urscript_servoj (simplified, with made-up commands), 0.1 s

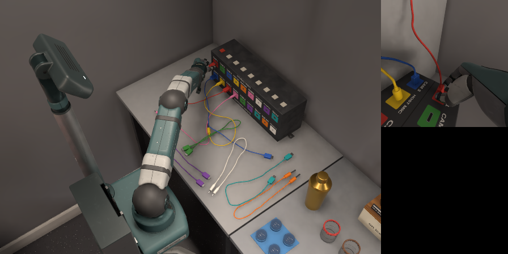R joints -45 67 58 -10 -74, 677 570 136, 87 4 -49, -8 100 -5, 5, tips 17 33 124, 15 61 125, 7 45 63. Torso joints 697. Base. Camera -116 -640 1497, 29 55 -78, 84 -54 -6
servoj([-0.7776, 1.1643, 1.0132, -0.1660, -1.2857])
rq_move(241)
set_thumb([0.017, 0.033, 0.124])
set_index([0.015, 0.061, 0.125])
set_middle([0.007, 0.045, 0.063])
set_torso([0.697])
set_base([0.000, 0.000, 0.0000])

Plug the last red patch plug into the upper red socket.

servoj([-0.7655, 1.1852, 0.9663, -0.1404, -1.2867])
rq_move(255)
set_thumb([0.018, 0.061, 0.113])
set_index([0.020, 0.035, 0.114])
set_base([0.000, 0.000, -0.0001])
